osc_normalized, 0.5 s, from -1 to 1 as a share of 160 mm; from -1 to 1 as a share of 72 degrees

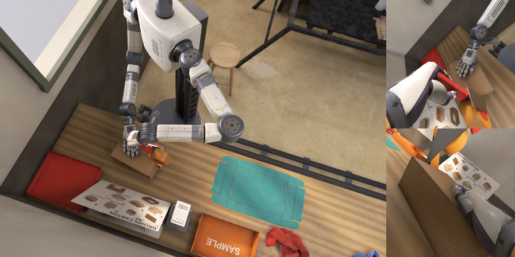R 439 214 846, 22 41 -88, 43 77 47, 28, tips 50 105 74, 27 143 97, 4 153 101, -18 145 97, -40 123 85. L 423 324 1123, -8 20 -98, -54 82 22, 17, tips 13 -27 124, 16 -58 124, 4 -59 126, -12 -48 119, -28 -56 109. Base. Camera 515 724 2241, -28 -26 -92, -79 61 6

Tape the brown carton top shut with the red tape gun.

[0.000, 0.000, 0.000, 0.000, 0.000, 0.000, 0.46, -0.002, 0.006, 0.000, 0.000, 0.000, 0.000, 0.000, 0.000, 0.000, 0.000, 0.000, 0.000, 0.000, 0.000, 0.000, 0.143, -0.277, -0.069, 0.150, 0.056, 0.027, 0.97, 0.000, 0.000, 0.000, -0.001, -0.002, -0.001, -0.002, -0.006, 0.004, -0.004, -0.016, 0.009, 0.000, 0.000, 0.000, 0.000, 0.000, 0.000]
